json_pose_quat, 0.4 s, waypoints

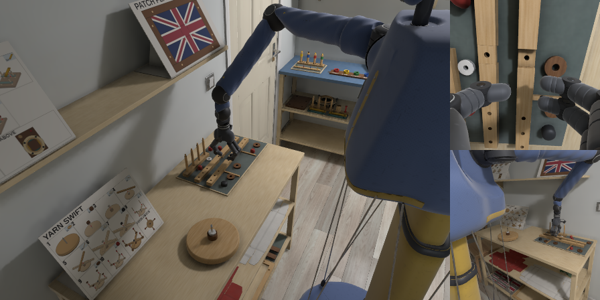R 719 -349 72, -1 0 -100, -98 21 1, 36, tips 0 -30 159, 15 28 160, -15 29 160. Base. Camera 282 994 1112, 25 -78 -58, -96 -28 -4
{"arm": {"position": [0.719, -0.349, 0.072], "rotation": [0.004, 0.627, -0.779, 0.000], "gripper": 0.036, "thumb": [0.000, -0.030, 0.159], "index": [0.015, 0.028, 0.160], "middle": [-0.015, 0.029, 0.160]}, "base": [0.000, 0.000, 0.000]}

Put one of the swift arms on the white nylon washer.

{"arm": {"position": [0.718, -0.349, 0.024], "rotation": [0.004, 0.627, -0.779, -0.002], "index": [0.015, 0.029, 0.160]}, "base": [0.000, 0.000, 0.001]}
